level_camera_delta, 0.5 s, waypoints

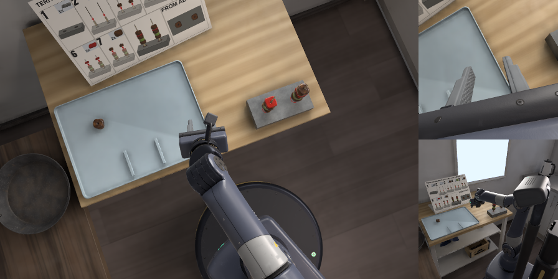R -32 896 149, -9 79 61, 99 -1 15, 44. Base. Camera 1869, -1 99 12, 100 1 0

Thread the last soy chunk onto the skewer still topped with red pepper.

R308540482500518501500 B500500500
